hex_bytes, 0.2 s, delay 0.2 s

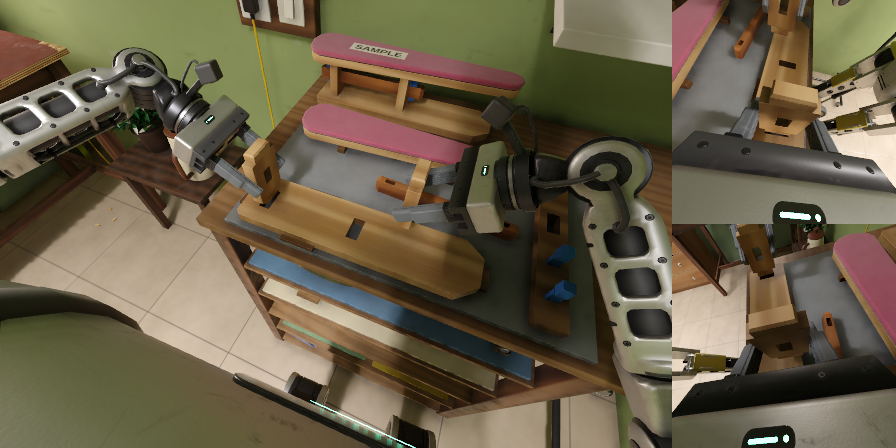R 105 328 280, -75 58 32, 40 0 92, 58. L -111 342 339, 76 56 -33, -40 0 -92, 58. Base. Head 21 55. Camera 1230, 0 82 58, 100 0 0

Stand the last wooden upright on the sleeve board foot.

84B78C91F800800800929800800800800800800929800800800800800
